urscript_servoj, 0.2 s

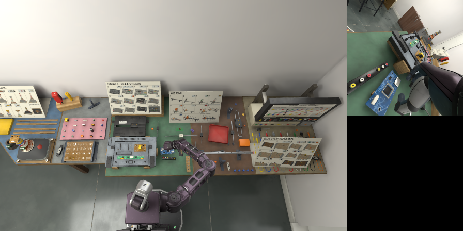R joints 69 51 -92 94 104 -41 -71, 486 -127 835, 25 2 -97, -9 100 0, 21, tips 14 16 91, 14 63 91, 5 36 62, -8 33 55, -18 33 50. Torso joints 667. Base. Camera -23 -147 2472, 43 -2 -90, -1 -100 1
servoj([1.2005, 0.8881, -1.6134, 1.6474, 1.8140, -0.7205, -1.2362])
rq_move(187)
set_thumb([0.014, 0.016, 0.091])
set_index([0.014, 0.063, 0.091])
set_middle([0.005, 0.036, 0.062])
set_ring([-0.008, 0.033, 0.055])
set_little([-0.018, 0.033, 0.050])
set_torso([0.667])
set_base([0.000, 0.000, 0.0000])

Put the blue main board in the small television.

servoj([1.1930, 0.8860, -1.6123, 1.6376, 1.8149, -0.7183, -1.2457])
rq_move(186)
set_thumb([0.014, 0.015, 0.091])
set_middle([0.005, 0.037, 0.062])
set_ring([-0.009, 0.033, 0.055])
set_base([0.000, 0.000, -0.0002])
